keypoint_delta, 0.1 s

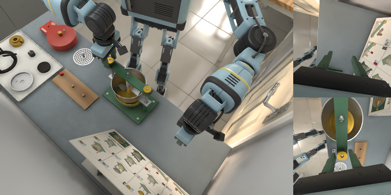R -123 663 473, 0 100 0, -47 0 -88, 40. L 162 731 196, 0 100 0, -65 0 -76, 60. Base. Camera 884, 3 90 43, 100 -3 0

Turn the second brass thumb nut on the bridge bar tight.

R499500500476500507527500493 L500500500
